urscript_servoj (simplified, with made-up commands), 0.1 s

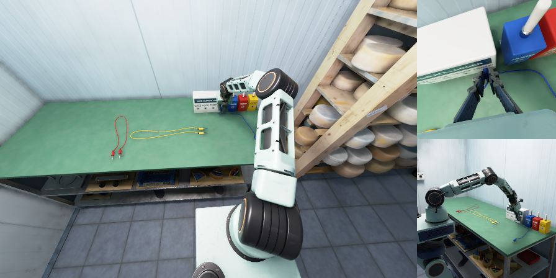R joints 20 67 35 67 -54 32 30, 783 -18 62, 46 1 -89, 0 -100 -1, 14. Torso joints 406. Base. Head -4 52. Camera -8 130 716, 62 -4 -79, -7 -100 0
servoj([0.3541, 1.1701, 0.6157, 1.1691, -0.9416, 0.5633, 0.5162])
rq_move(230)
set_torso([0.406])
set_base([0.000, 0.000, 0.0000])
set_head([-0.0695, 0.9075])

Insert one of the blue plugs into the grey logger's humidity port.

servoj([0.3432, 1.1693, 0.6021, 1.1641, -0.9534, 0.5365, 0.5333])
rq_move(255)
